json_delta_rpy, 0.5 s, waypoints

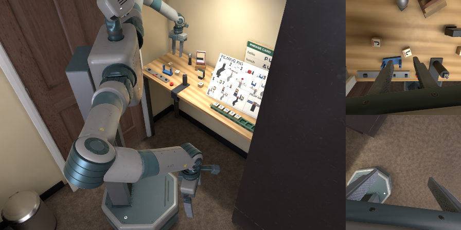R 357 -506 285, 8 -2 -100, -26 -96 0, 128. L 297 725 163, -7 -10 -99, 81 -59 1, 50. Base. Camera 316 -1027 1249, -3 71 -70, 100 0 -4

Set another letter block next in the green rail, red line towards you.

{"right": {"position": {"x": 0.0, "y": 0.5, "z": 0.1}}, "left": {"position": {"x": -57.0, "y": 84.7, "z": -69.9}, "rotation": {"roll": -2.3, "pitch": 1.8, "yaw": -11.8}}}
